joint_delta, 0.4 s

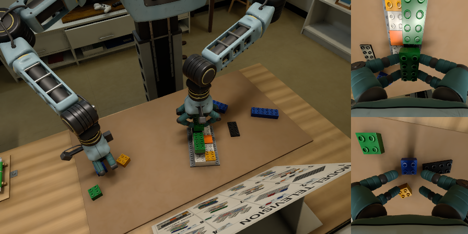R joints 57 71 -83 96 -104 67 17, 431 -385 37, 0 0 -100, -98 -18 0, 37, tips 19 -27 111, 19 27 111, -19 27 111, -19 -27 111. L joints 76 1 -99 72 -101 77 -36, 446 -64 82, 0 1 -100, -33 -94 -1, 25, tips 19 20 107, 19 -21 108, -19 -21 109, -19 20 108. Torso joints 739. Base. Camera 879 -295 682, -62 22 -75, 39 92 -5

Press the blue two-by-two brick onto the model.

R498499499496499497500501t500499499i500500501m500500500r500499500 L489490493485493488495485t500487491i500520484m500520482r500480483 B500500500
